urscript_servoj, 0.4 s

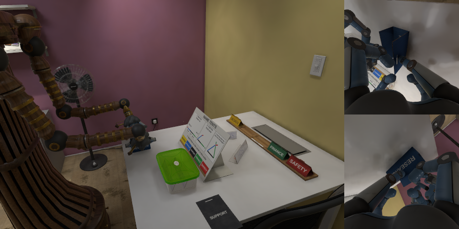R joints -19 12 20 82 37 -90 -90, 637 -22 55, 4 66 -75, -4 76 65, 15, tips 0 0 179, 34 0 132, 0 34 132, -34 0 132. L joints -8 3 6 94 33 -81 -33, 627 66 55, 23 -56 -80, -76 41 -50, 15, tips 0 0 179, 35 0 132, 0 -35 132, -34 0 132. Torso joints 453. Base. Camera 598 -1208 814, 20 88 -42, 97 -24 -5
servoj([-0.3401, 0.2082, 0.3418, 1.4233, 0.6453, -1.5638, -1.5770]) # right
rq_move(236) # right
set_thumb([0.000, 0.000, 0.179]) # right
set_index([0.034, 0.000, 0.132]) # right
set_middle([0.000, 0.034, 0.132]) # right
set_ring([-0.034, 0.000, 0.132]) # right
servoj([-0.1409, 0.0524, 0.1071, 1.6345, 0.5820, -1.4128, -0.5827]) # left
rq_move(236) # left
set_thumb([0.000, 0.000, 0.179]) # left
set_index([0.035, 0.000, 0.132]) # left
set_middle([0.000, -0.035, 0.132]) # left
set_ring([-0.034, 0.000, 0.132]) # left
set_torso([0.453])
set_base([0.000, 0.000, 0.0000])

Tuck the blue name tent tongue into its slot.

servoj([-0.3566, 0.2076, 0.3303, 1.4074, 0.6473, -1.5331, -1.5643]) # right
set_index([0.035, 0.000, 0.132]) # right
servoj([-0.1540, 0.0554, 0.0954, 1.6253, 0.5778, -1.3929, -0.5670]) # left
rq_move(234) # left
set_thumb([0.000, 0.001, 0.178]) # left
set_index([0.034, 0.000, 0.133]) # left
set_ring([-0.034, 0.000, 0.133]) # left
set_base([0.000, 0.000, 0.0001])
